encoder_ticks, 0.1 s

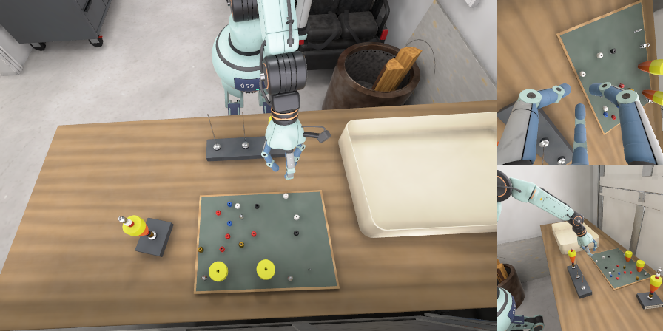R joints -6 17 100 0 30 60, 555 66 109, 37 6 -93, 56 -81 17, 33, tips 0 -25 146, 21 12 146, -21 13 147. Torso joints 206. Base. Camera 842 -24 689, -46 -1 -89, 5 100 -4
1975,2244,3190,2044,2392,2729,33,0,-25,146,21,12,146,-21,13,147,206,0,0,2048

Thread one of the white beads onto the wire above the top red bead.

1973,2328,3119,2025,2389,2745,33,0,-25,146,22,13,146,-22,13,147,206,0,0,2048
